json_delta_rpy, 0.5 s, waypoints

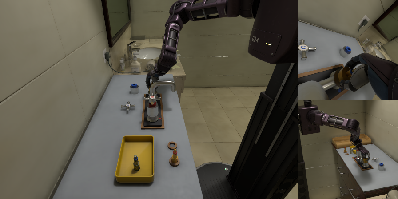R 440 -272 909, 0 1 -100, 52 -85 -1, 32, tips 12 17 104, 21 61 105, 6 62 105, -8 33 49, -18 34 44. Base. Camera 503 477 1321, -5 -84 -54, -100 8 -3

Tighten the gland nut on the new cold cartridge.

{"arm": {"position": {"x": -1.2, "y": -1.9, "z": 0.3}, "rotation": {"roll": -0.7, "pitch": 0.1, "yaw": -60.2}, "grip": 0.21, "thumb": {"thumb_x": 3.6, "thumb_y": 27.3, "thumb_z": -8.2}, "index": {"index_x": -2.4, "index_y": -14.2, "index_z": -3.8}, "middle": {"middle_x": -1.6, "middle_y": -16.5, "middle_z": -5.3}, "ring": {"ring_x": -1.0, "ring_y": 1.0, "ring_z": -1.3}, "little": {"little_x": 0.1, "little_y": 0.5, "little_z": -0.8}}, "base": {"forward": 0.0, "left": 0.1, "turn_left": 0.0}}
